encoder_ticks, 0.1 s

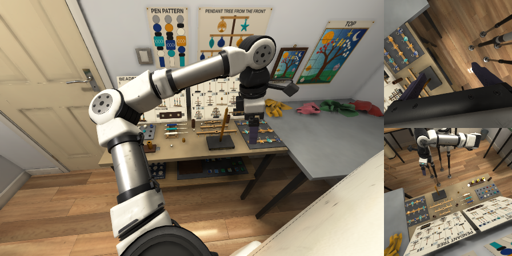R joints -8 110 63 109 57 93 19, 451 -356 263, -15 -19 -97, -76 65 -1, 110. Torso joints 523. Base. Camera 246 -37 543, 68 -33 -66, -44 -90 0
1956,3298,2768,3293,2693,3109,2269,110,523,0,0,2048

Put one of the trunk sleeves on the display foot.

1901,3295,2755,3313,2696,3073,2189,110,523,0,0,2048
